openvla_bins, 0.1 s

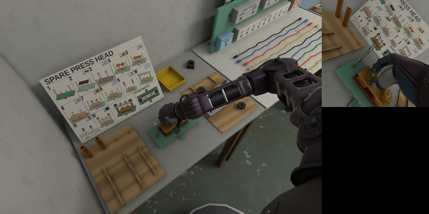R 26 63 780, 5 58 81, -77 -50 40, 18, tips 11 23 104, 21 54 105, 6 54 105, -8 36 47, -18 35 43. Base. Camera 741, -6 -58 -81

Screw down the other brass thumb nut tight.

129 128 129 128 126 125 9 128 128 128 128 128 128 128 128 128 128 128 128 128 128 128 128 128 128
